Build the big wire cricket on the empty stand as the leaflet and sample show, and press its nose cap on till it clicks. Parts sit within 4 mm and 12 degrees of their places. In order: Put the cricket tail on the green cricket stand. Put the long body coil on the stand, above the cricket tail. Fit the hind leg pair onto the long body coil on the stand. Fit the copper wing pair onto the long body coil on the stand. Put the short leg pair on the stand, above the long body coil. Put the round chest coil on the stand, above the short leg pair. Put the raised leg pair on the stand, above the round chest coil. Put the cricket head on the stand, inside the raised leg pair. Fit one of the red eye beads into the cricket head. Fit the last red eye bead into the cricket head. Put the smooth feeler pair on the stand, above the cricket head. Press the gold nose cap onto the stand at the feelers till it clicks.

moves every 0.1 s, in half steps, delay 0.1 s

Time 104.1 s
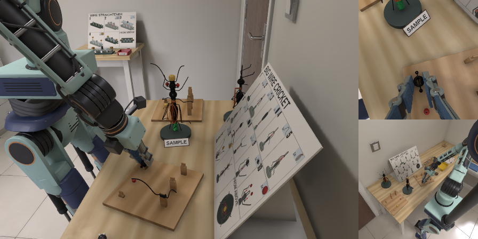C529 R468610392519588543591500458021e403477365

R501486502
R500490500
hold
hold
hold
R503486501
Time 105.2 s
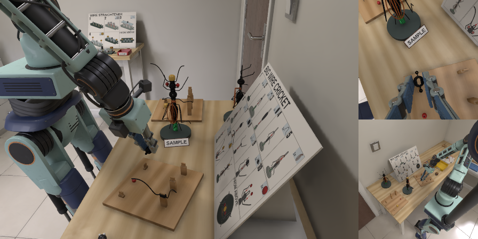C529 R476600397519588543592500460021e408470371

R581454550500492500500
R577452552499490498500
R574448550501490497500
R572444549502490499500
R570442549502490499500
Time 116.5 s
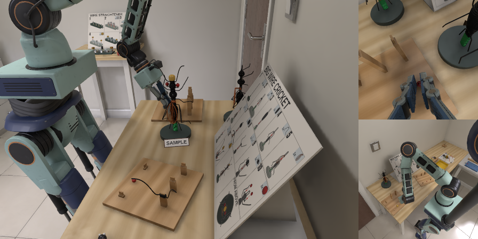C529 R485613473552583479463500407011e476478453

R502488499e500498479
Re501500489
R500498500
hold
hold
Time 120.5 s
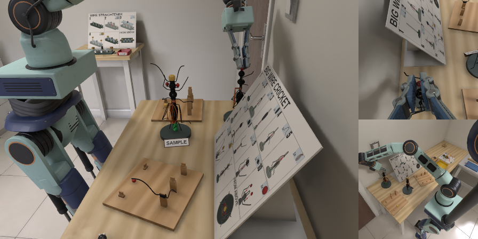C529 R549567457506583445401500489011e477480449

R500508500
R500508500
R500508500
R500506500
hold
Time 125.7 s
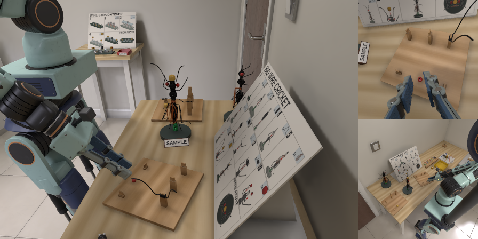C529 R457608379564576509514500401025e358486370

hold
hold
R506508500
R513516500
R518522498
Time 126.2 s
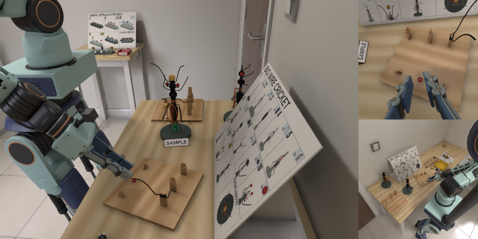C529 R458610379564576509514500401025e360488368

R519524500
R513520500
R509514501
R503508501
hold
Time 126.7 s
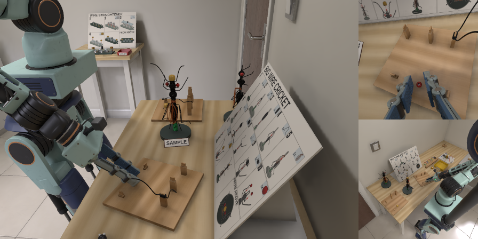C529 R462615379564576509514500401025e364492365

hold
R500500500500500500475
hold
hold
hold
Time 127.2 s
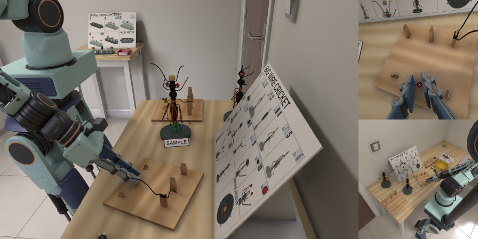C529 R462615379564576509514500401011e364492365

hold
hold
R499498498
R499494498
R500490500
R500486500
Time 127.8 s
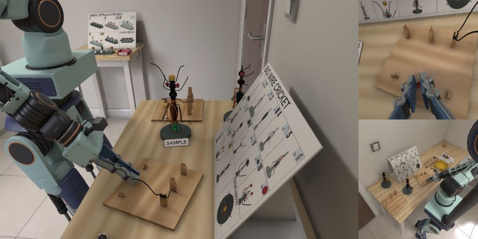C529 R462614379564576509514500401011e364491365

R500484500
R501484502
R501488502
R500494500
hold
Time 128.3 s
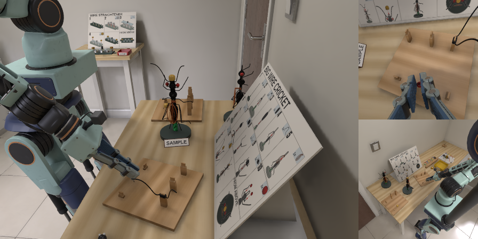C529 R462611379564577509514500401011e364488367

hold
R505486503500498500500
R513474508500496500500
R530466522500490500500
R547464538502482499500
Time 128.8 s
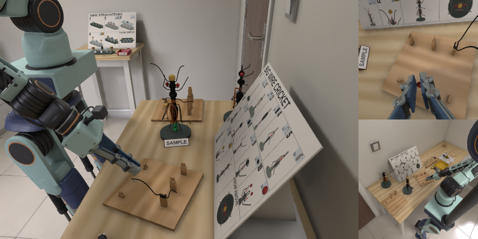C529 R465606381563576511518500402011e366483368

R559456549502476499500
R565450553500472500500
R565446555500470500500
R565446555499466498500
R565446553501464497500e544488499
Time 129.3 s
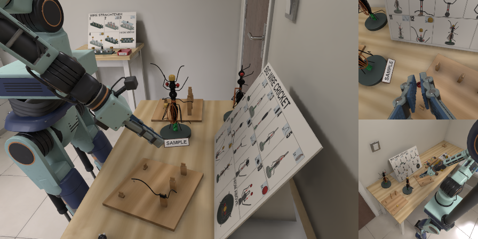C529 R481593396558577527543500410011e382474368

R565446553502464499500e543496497
R565448553502464499500
R563450554499464498500
R562448552501466497500
R562448552502466499500
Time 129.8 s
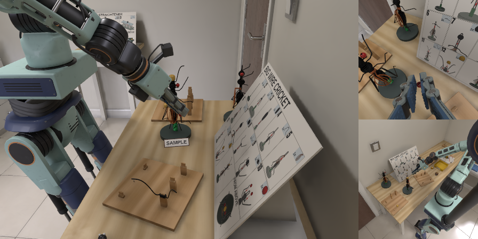C529 R499578410545577545571500429011e397473368

R562450552502464499500
R563450554499464498500e571516499
R564450558499464498500e576516503
R561452563499464498500e583516510
R554466573502466499500e584516516
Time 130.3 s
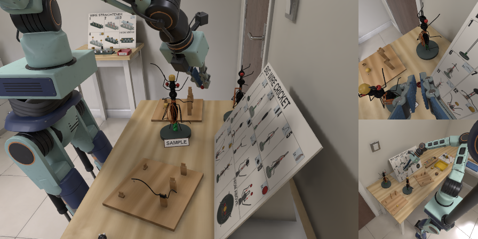C529 R515565425528577558590500457011e417476369

R545478584502468499500e584516522
R532496590500472500500e579518524
R525506588499476498500e570520524
R524510572499482498500e562520523
R527510554500486500500
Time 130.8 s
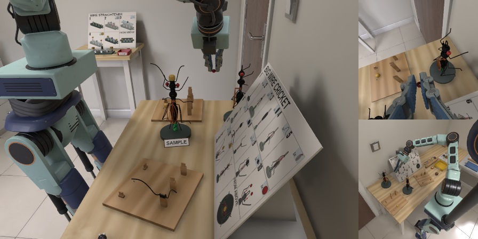C529 R524563448512577563598500481011e438481375

R525508534
R519506519
R509502508501500497500
R503500503
hold
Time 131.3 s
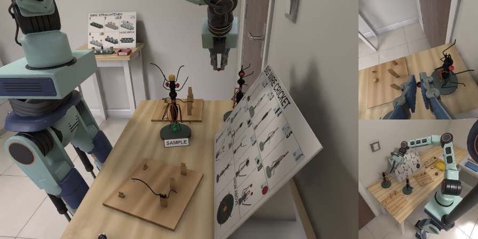C529 R529565453510576564599500485011e444483378

hold
R502500512
R503500524
R504502539498500501500
R505504544
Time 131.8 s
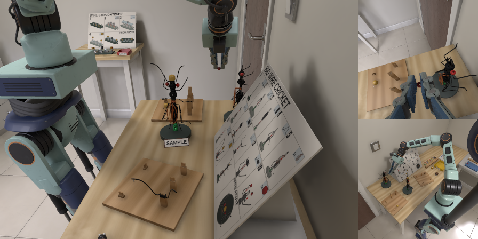C529 R529565458510576564599500485011e446482380

R516504543
R526502536e529510518
R536502522
R544502507
R550500499
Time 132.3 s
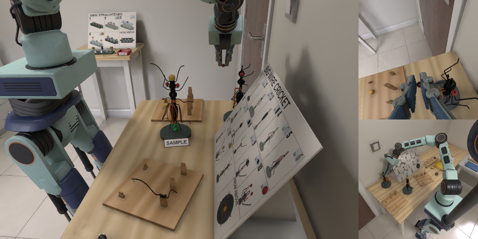C529 R537565465509577564599500485011e454485386

R550500499
R548502500
R544502501
R534500500
R523500501
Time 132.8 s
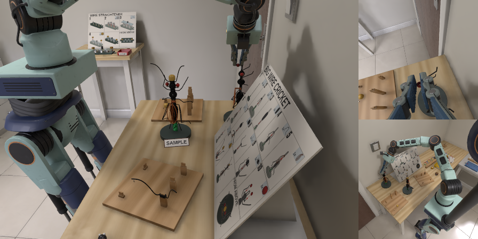C529 R549566465509576564599500485011e462489392

R510502499
R504506501e502508499
R500508500e501508497
R500508500e501508497
R500508500
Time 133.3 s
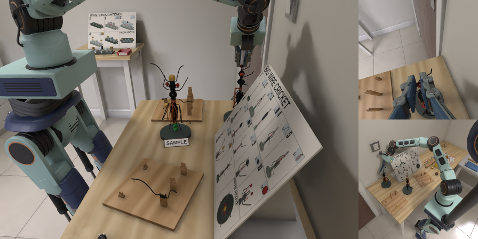C529 R550567465510577564599500485011e463491393

R500508500
hold
hold
hold
R500506500
R500512500500500500511
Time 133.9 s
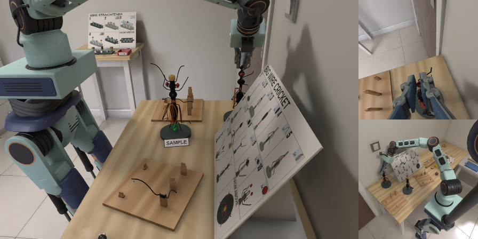C529 R550568465510576564599500485011e464492392

R500510500
hold
hold
hold
R500502500
hold
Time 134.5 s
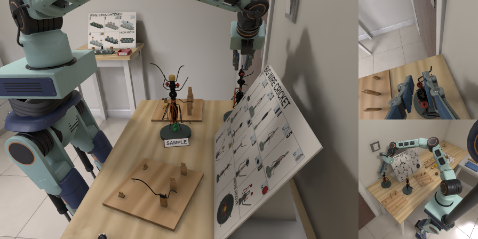C529 R550570465510576564599500485022e464493392

hold
hold
R498488492
R497476484
R497466476
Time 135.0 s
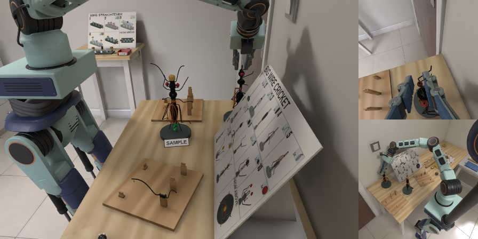C529 R550568464510576564599500485022e463491392

R496462472
R490466461
R483474451e476492476
R470482436e463494463
R457486428e453488458
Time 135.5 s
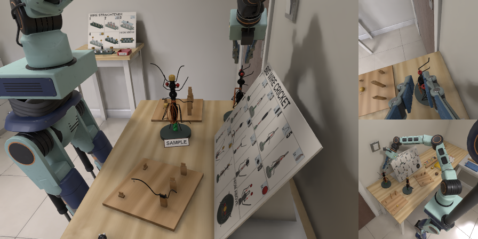C529 R546560452510577563599500485022e456487386

R452484425e447486458
R453486429e449488464
R460488439e458490471
R468490451e468494478
R477494465e479496486
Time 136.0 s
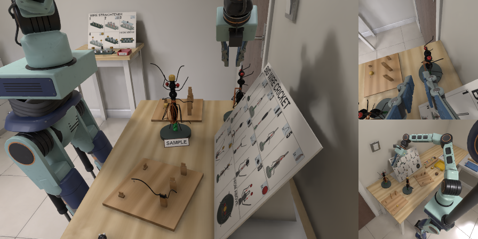C529 R535556434511576564599499484022e443484377

R485498478e489498493
Re497500497
hold
R500500500
hold
hold
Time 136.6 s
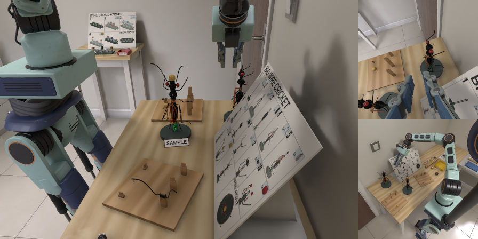C529 R533556431510577564599500485022e441484375

hold
R499502498497496499500
R498504494496492495500
R497506490495490491500
R494508487495488489500
R493510483493484485500e491496497
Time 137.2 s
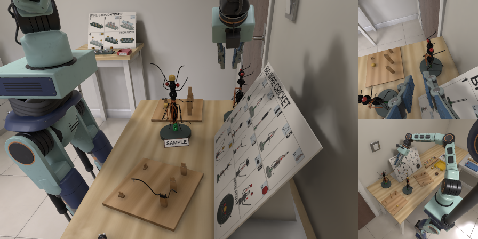C529 R532557430510578562599495491022e440484375

R492512480493480483500e491496497
R490514476490476482500e491496497
R490516474487472479500e488496495
R487518473487470477500e486496494
R486518469486466475500e486496494
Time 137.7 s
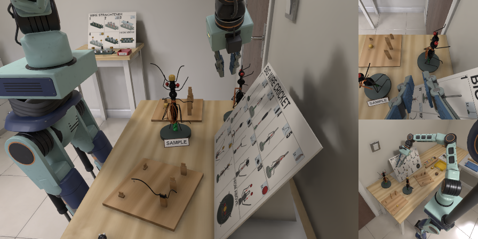C529 R529561424511581557597478514022e437483374

R485520465485462473500e484492495
R483522465483458474500e483496493
R480522462481456472500e483496493
R479522458481452472500e481494493
R479522458481448472500e482492495
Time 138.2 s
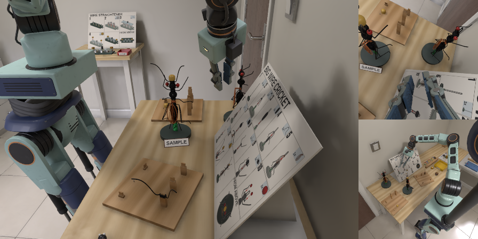C529 R525566414512587548576460552022e432482372

R476524457478446471500e481494493
R474524456478442471500e477494493
R473522454479440473500e477492494
R471524453477438474500e477492494
R471522453475434474500e475492493
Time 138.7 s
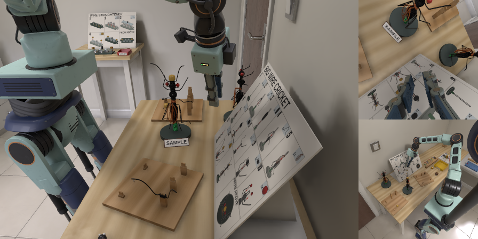C529 R518573402513592538526460588022e425480370

R469522453476432476500e475492495
R469522453476432478500e475492495
R467522456477430480500e474492496
R465518456477428480500e476492497
R465518456478428482500e474492498
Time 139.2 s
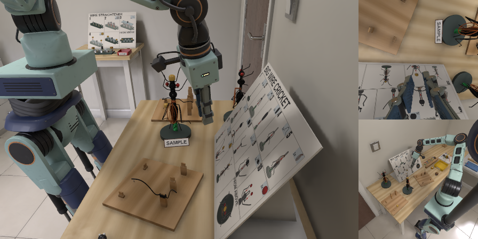C529 R510579390513596526460481590022e418478368

R465518456476428484500e476492497
R466518458477428486500e476492497
R465516463477428488500e477492499
R465516463478430490500e477492499
R466514465481430491500e477494499
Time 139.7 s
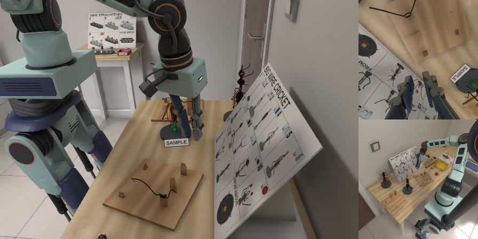C529 R500583379514598515411506545022e411476367

R466512465481430493500e477494499
R465512469482434495500e477494501
R468512470482436495500e480492502
R471510473482438497500e479494500
R471510475483440499500e481494500
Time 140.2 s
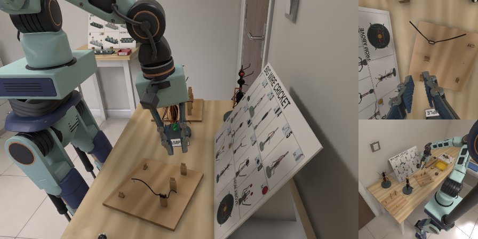C529 R491587370513599506403514482022e405475367

R471510480485442498500e482494502
R473508479487446500500e482494502
R475506481487450500500e484496501
R478506482488454502500e486496502
R479506486490458501500e488496502
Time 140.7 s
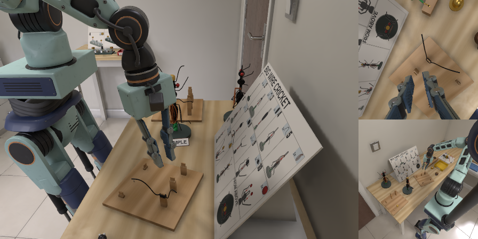C529 R484589364513599499424509435022e400473367

R482506489490462501500
R484504488492468500500
R484504490494472502500
R487502493494476502500
R490502495494480502500
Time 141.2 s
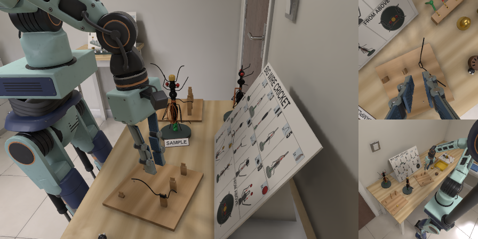C529 R479590361513599496449503414022e397473367

R494502495496486501500
R496502495498490501500
R497500499e501494504
hold
hold
